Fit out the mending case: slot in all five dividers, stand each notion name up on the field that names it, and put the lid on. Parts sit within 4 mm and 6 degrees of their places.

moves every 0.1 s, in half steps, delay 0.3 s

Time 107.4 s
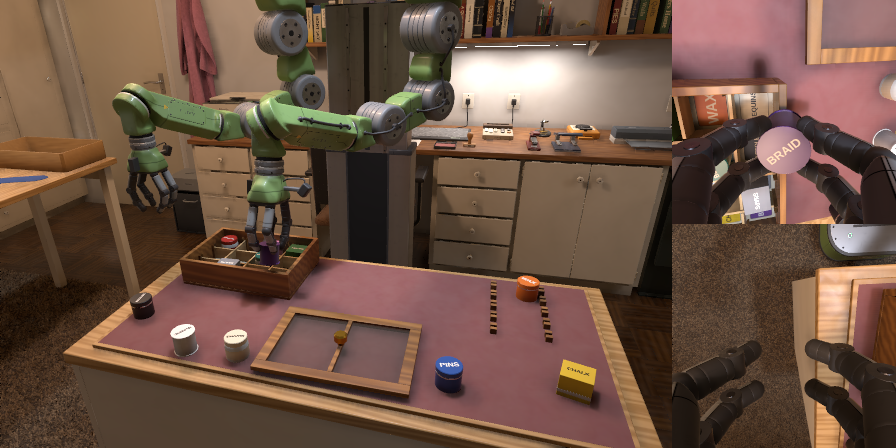C523 R383604525500600500594500467034t519475646i518525647m482525647r482475646e444562568 L460607469493598481466480408019t519517646i518482646m482483646r482517646e525558527

L398500558494502504500e428468512
L408502551494500504500e435462512
L435514536
L466522521498502504500
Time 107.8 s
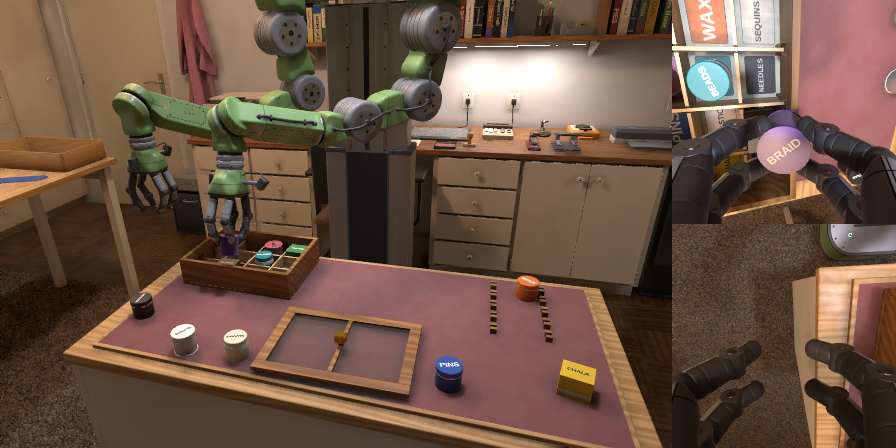C523 R383604525500600500594500467034t519475646i518525647m482525647r482475646e444562568 L436607482491597477466475409019t519517646i518482646m482483646r482517646e511555530

L489518506
Lt499494498i501512496m501511496r501490497
Lt499495499i501510497m501509497r501492498
Li501510497m501509497r501492498
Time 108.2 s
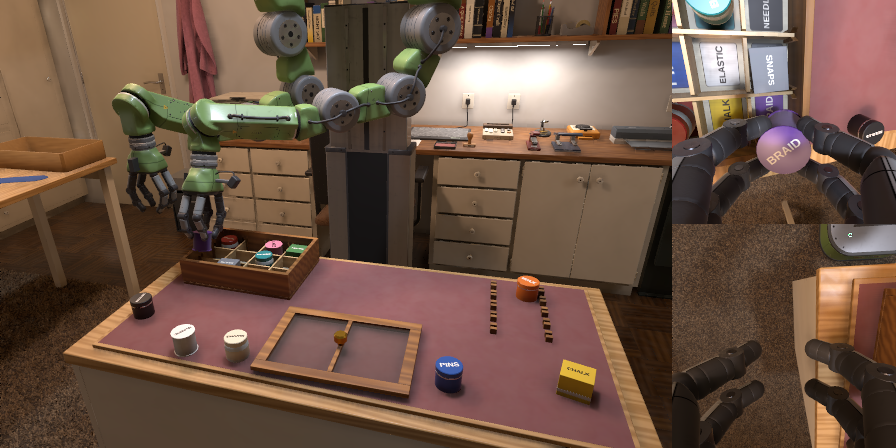C523 R383604525500600500594500467034t519475646i518525647m482525647r482475646e444563568 L421609490490596474466472410019t519517646i518482646m482483646r482517646e501551532

Lt499494498i501510497m501508497r501491497
Li501509497m501508497r501491497
hold
L504500500
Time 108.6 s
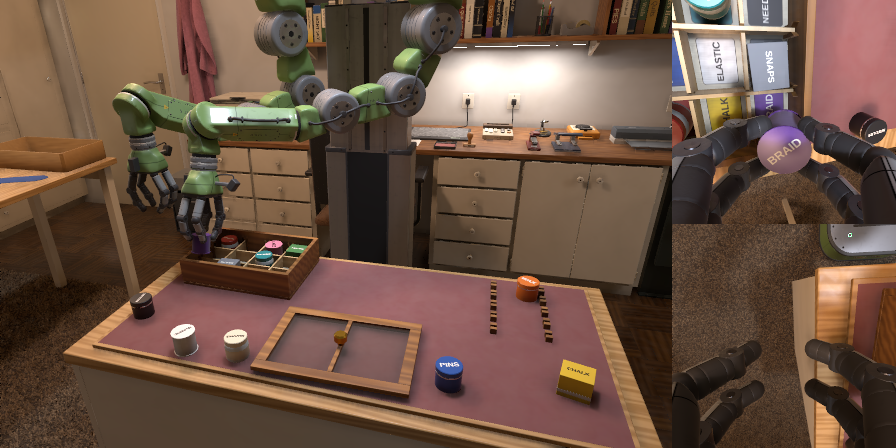C523 R383604525500600500594500467034t519475646i518525647m482525647r482475646e444563568 L420610490489596474466472410020t519518647i518482646m482483646r482518647e501551532

hold
L504500502
hold
hold
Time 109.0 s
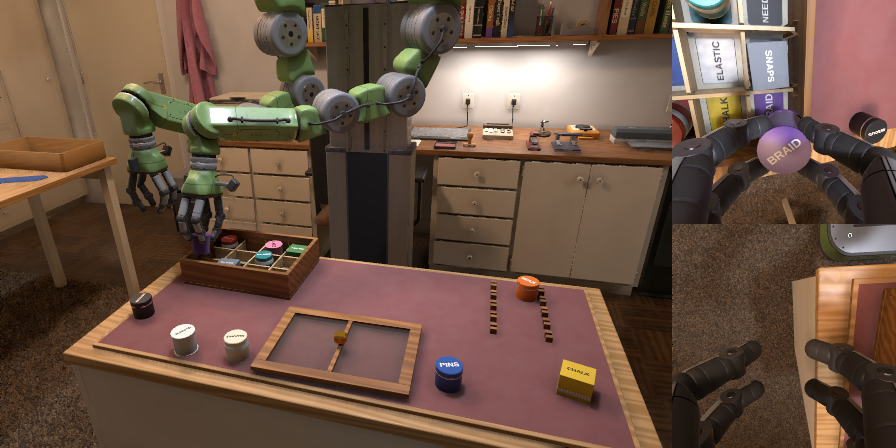C523 R383604525501600500594499467034t519475646i518525647m482525647r482475646e444563568 L420610490489596474466472411020t518518647i518482646m482482646r482518646e501551532

L501518503498500499500
L503538503
L504548502
L502546501
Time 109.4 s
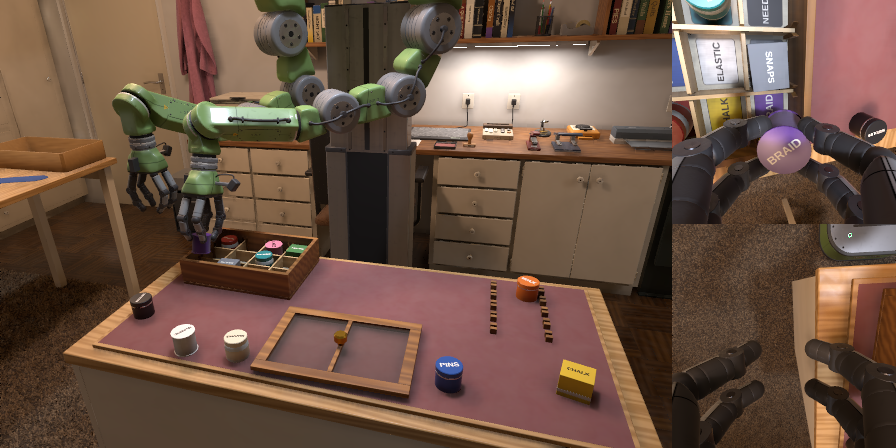C523 R383604525500600500594500467034t519475646i518525647m482525647r482475646e444563568 L420610490489596474466471411020t518518647i518482646m482482646r482518646e501551532

L502538501
L504528502t500495499i501507498m501507498r501493498
L504516502t500498499i500502499m500502499r500498499
Lt500501500i500499500m500499500r500501500
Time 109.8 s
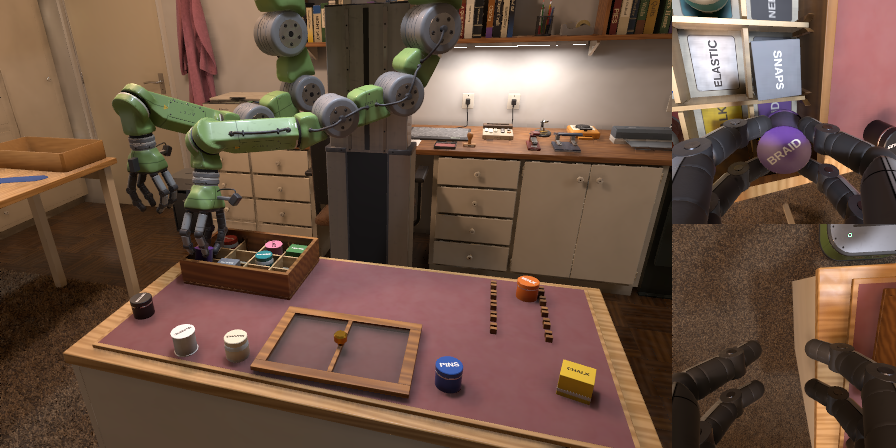C523 R383604525500600500594500467034t519475646i518525647m482525647r482475646e444563568 L421620490490596473465471411020t518518647i518482646m482482646r482518646e500554532

Lt500501500i500499500m500499500r500501500
Lt500502500i500499500m500498500r500502500
Lt500503500i500498500m500498500r500503500
Lt500506500i500494500m500494500r500506500
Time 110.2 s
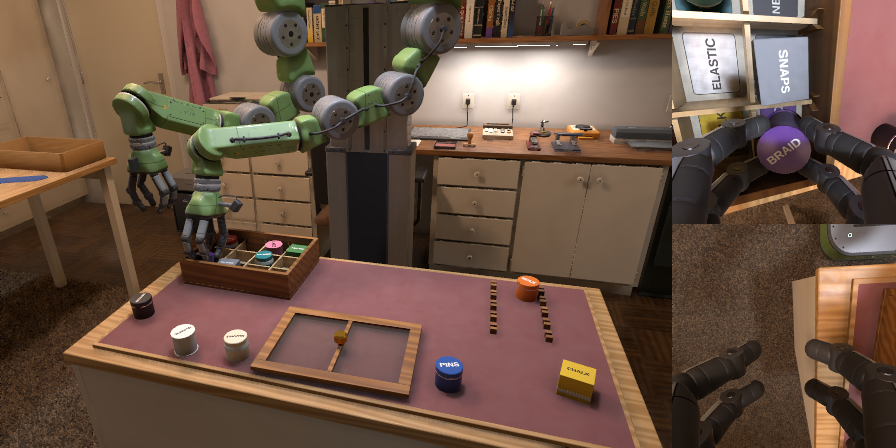C523 R383604525500600500594500467034t519475646i518525647m482525647r482475646e444563568 L421622490489596473465471411023t519519647i518481647m482481646r482519647e500555532

Li500494500m500494500
hold
Li500498500m500496500
L501500503498500499500
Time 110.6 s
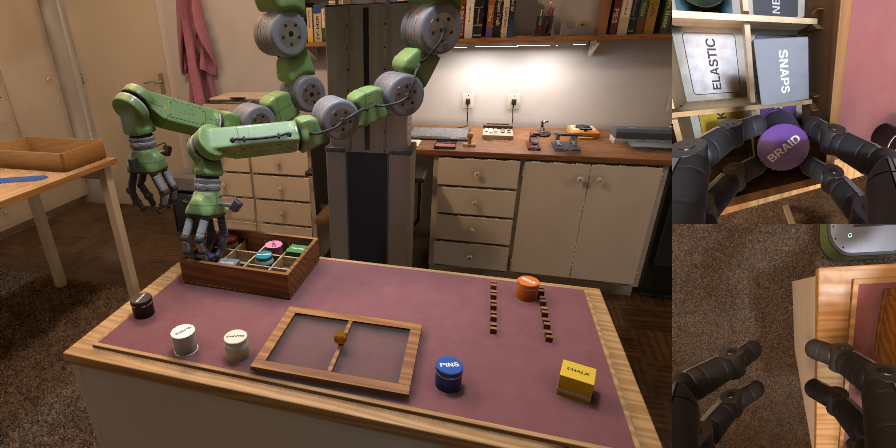C523 R383604525500600500594500467034t519475646i518525647m482525647r482475646e444563568 L421622490489596473465471411031t519524647i518477647m482478646r482523647e500555532

L503494503490500503500
L503488503485500505500
L500490500484500507500
L499494493485500505500m500501500
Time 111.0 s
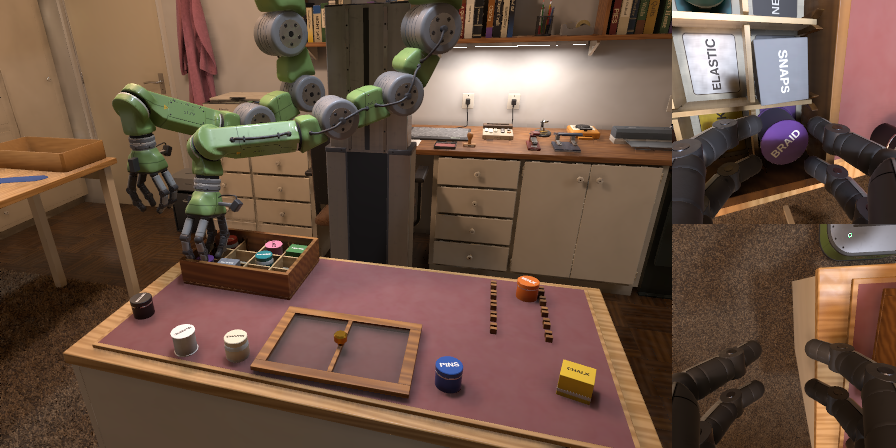C523 R383604525500600500594500467034t519475646i518525647m482525647r482475646e444563568 L421622490489595472465470411036t519526647i518474647m482474646r482525647e500555532

L497500490490500503500
L497500490
L499496493
R505500498 L503486497t500501500i500499500r500501500
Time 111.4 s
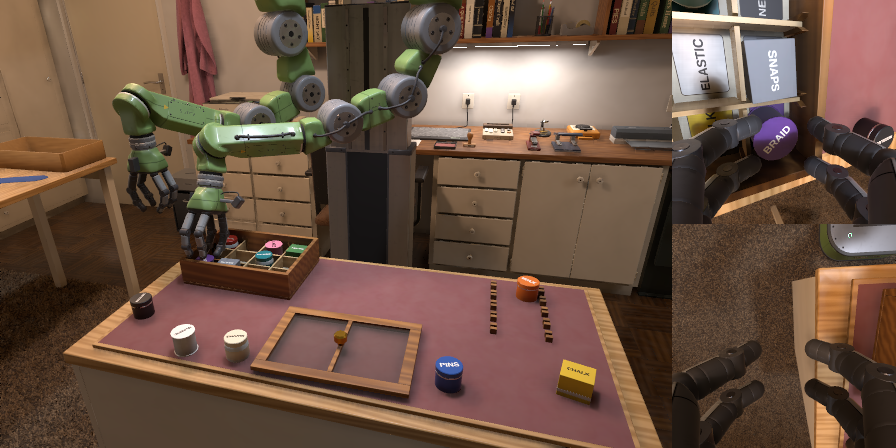C523 R383604525500600500594500467034t519475646i518525647m482525647r482475646e444562568 L420620489486591462467460415036t519526647i518474647m482473646r482525647e503558535

R519500480 L516470492501496503500
R535500458 L537460478505488504500
R554500431 L568468456510478506500
R567500411497500501500 L595484437514468508500
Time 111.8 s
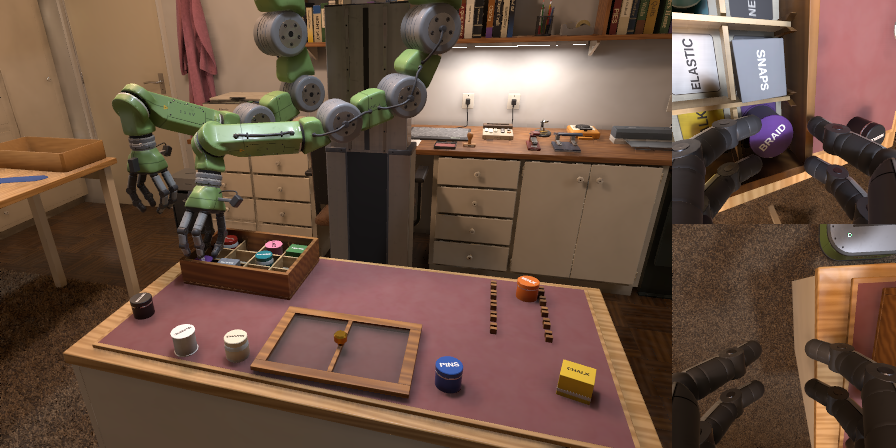C523 R383604525500600500594500467034t519475646i518525647m482525647r482475646e444562568 L420618488486591462467459415037t519526647i518474647m482474646r482526647e503557535

R574500398 L610494426516462509500
R578500394496500500500 L613492425516460509500
R579500396e506496453 L610492426514460508500
R579500396496500500500e507492447 L610492426514460508500
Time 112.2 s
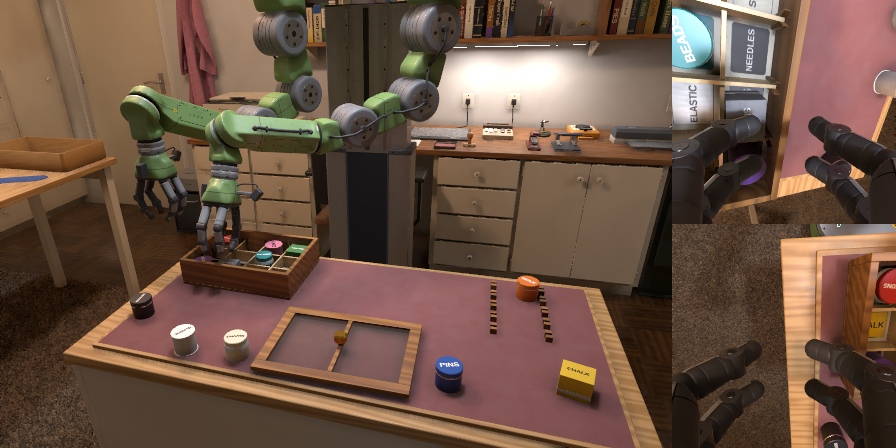C523 R395604509500600499594500467034t519475646i518525647m482525647r482475646e446564564 L435612478487593466485465408038t519527647i518473647m482474646r482526647e512560532

R577500396496500500500 L613492425515460506500
R578500394 L613492425515460506500e540490467
R578500394496500500500 L613492425513460505500
R580500394494500500500 L613492425514460503500
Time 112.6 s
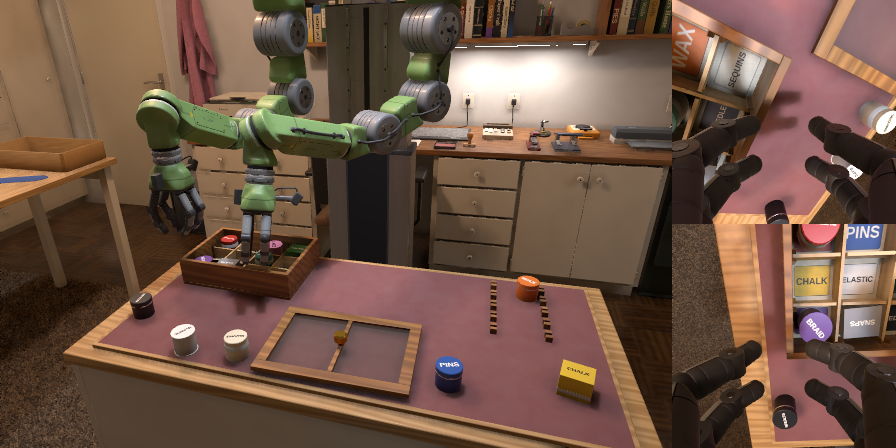C523 R411604486499600498594500467034t519475646i518525647m482525647r482475646e448564553 L458610462489596473515475404038t519527647i518473647m482474646r482526647e524563526

R578500394 L613492425514458502500
R578498394 L611492424512458503500
R578500394496500500500 L610492426512460503500
R577500396494500500500 L609492428513460501500
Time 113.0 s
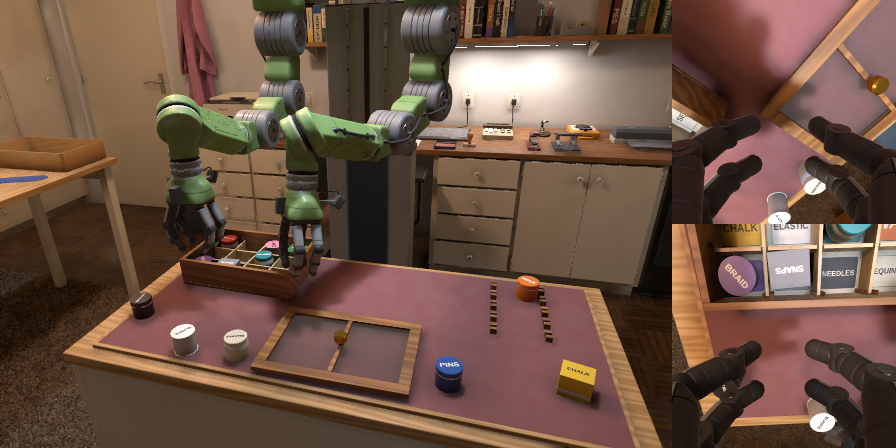C523 R428603463499600496594499467034t519475646i518525647m482525647r482475646e451562539 L482608446492598481543486411038t519527647i518473647m482474646r482526647e533562519

R573498400 L610490426512460498500
R565498410 L610490426512458498500
R550498430494500500500 L609490428511458500500
R535500452 L609490430510460497500
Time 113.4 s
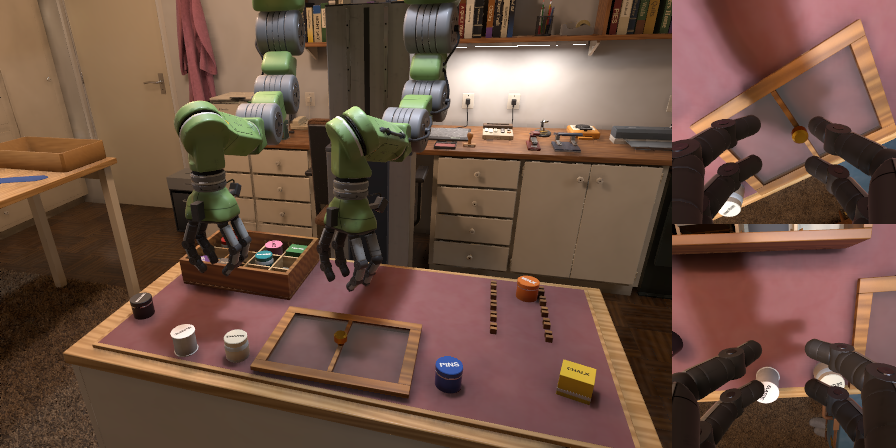C523 R444604441499600495594499467034t519475646i518525647m482525647r482475646e456555522 L506606430495599489568495427038t519527647i518473647m482474646r482526647e539559509

R516500476 L603490432508462497500
L592490438508464497500
L573492454505472498500
L550494468503480497500
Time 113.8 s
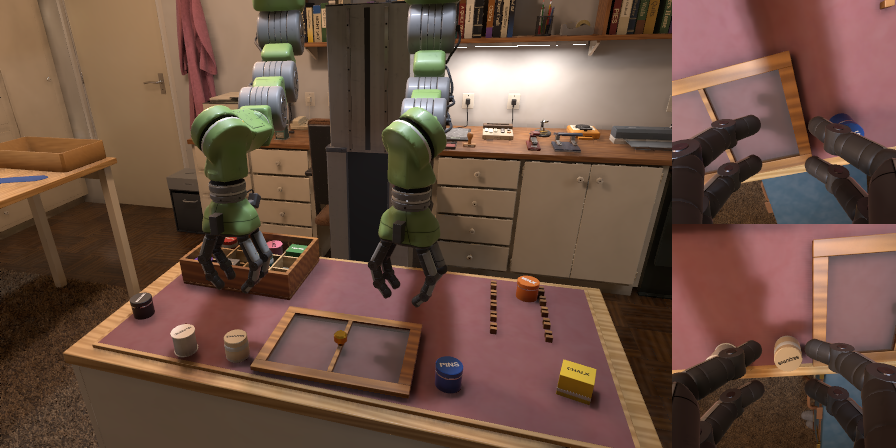C523 R454603427499600493594498467034t519475646i518525647m482525647r482475646e460544509 L529604414498600496587500450038t519527647i518473647m482474646r482526647e546551494

L525498486
hold
L498500504
hold
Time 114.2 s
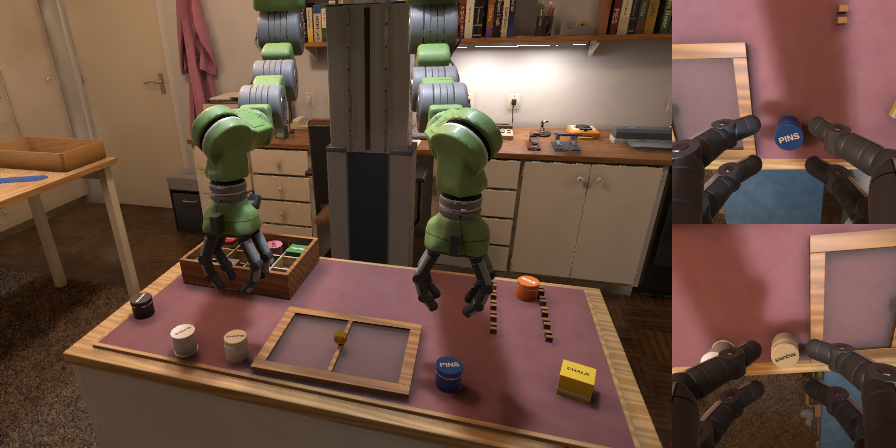C523 R454603426499600492594498467034t519475646i518525647m482525647r482475646e460543509 L543603404499600501594501467038t519527647i518473647m482474646r482526647e552542482

hold
hold
R500500504
R500500506 L496500505
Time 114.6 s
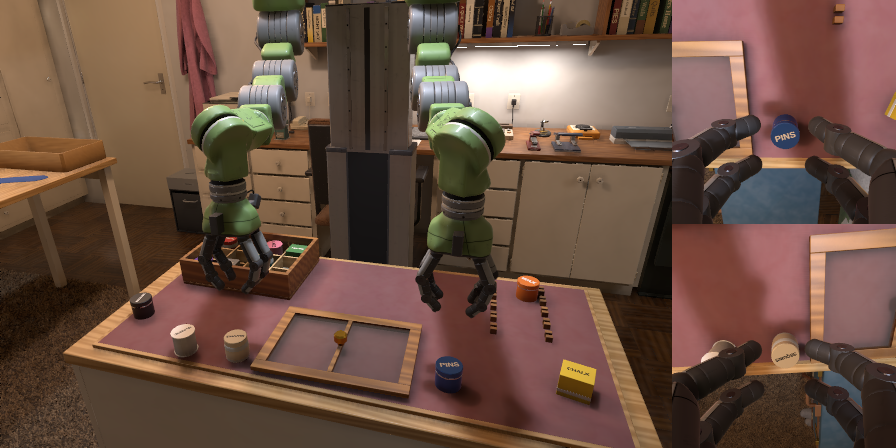C523 R454603426499600492594498467034t519475646i518525647m482525647r482475646e460544509 L544603404500600501594500467038t519527647i518473647m482474646r482526647e552542481

L496500505
R498500506
hold
hold
B503499500
